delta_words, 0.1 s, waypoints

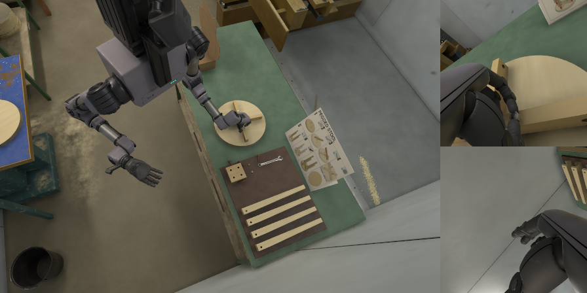R -255 1035 317, 49 -83 -28, 68 56 -47, 96, tips 15 -12 123, 26 105 124, 5 106 125, -16 106 122, -40 102 103. L 230 1484 792, -1 100 0, -81 -1 -58, 1, tips 15 -34 108, 22 -56 109, 5 -43 70, -11 -40 62, -27 -38 56. Base. Camera 2409, 5 92 40, 100 -5 0

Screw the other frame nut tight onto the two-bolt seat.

R down 1 away 1 tipaway 0t500500500r500500500 L right 2 away 1 cw 54 close 1t501493497i500507497m500500496r500499496l500500498 B500500500
